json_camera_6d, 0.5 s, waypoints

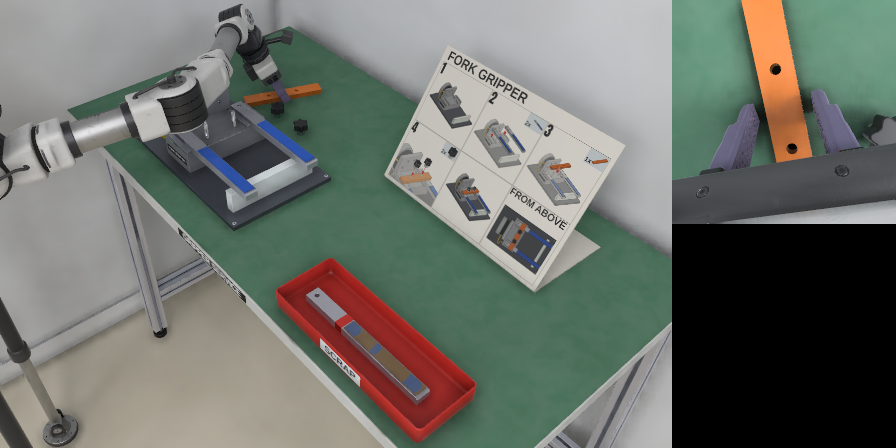R -134 -327 1739, 40 56 73, 34 65 -68, 50. Base. Camera 949, 0 -73 -68
{"arm": {"position": [-0.134, -0.327, 1.739], "rotation": [0.852, -0.518, -0.072, 0.335, 0.647, -0.684], "gripper": 0.050}, "base": [0.000, 0.000, 0.000]}

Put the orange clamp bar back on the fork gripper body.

{"arm": {"position": [-0.134, -0.327, 1.739], "rotation": [0.856, -0.513, -0.067, 0.335, 0.650, -0.682], "gripper": 0.000}, "base": [0.000, 0.000, 0.000]}
